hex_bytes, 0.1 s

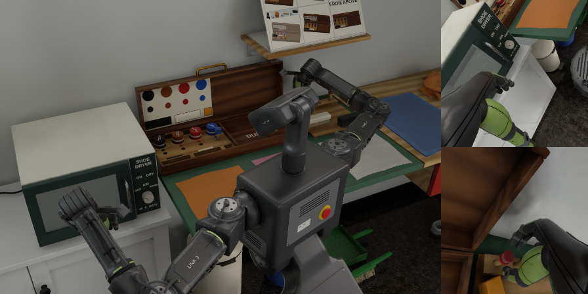R 321 963 1792, 0 99 14, -3 -14 99, 39, tips 15 20 124, 24 74 125, 6 74 125, -10 40 66, -21 39 59. L -308 933 920, -1 100 -9, -11 -9 -99, 96, tips 15 12 123, 21 -106 124, 4 -106 125, -13 -107 122, -28 -104 102. Base. Camera 1056, 0 57 82, 100 0 0

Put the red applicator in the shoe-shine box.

7F980B8398807FB7FC974800800800800800800800800800800800800800800800800800800800800800000800800800800800800800800800800800800800800800800800800
